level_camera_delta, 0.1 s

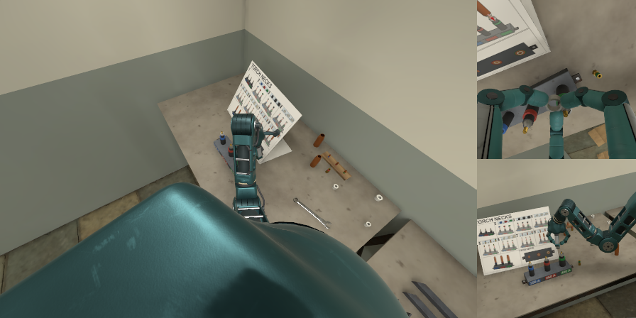R 48 581 391, 0 100 0, -45 0 -89, 17, tips 0 -21 136, 13 8 136, -13 7 136. Base. Camera 709, 0 85 53, 100 0 0

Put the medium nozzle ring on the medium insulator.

R456489529500486501485t500503499i496497497m504497497 B500500500
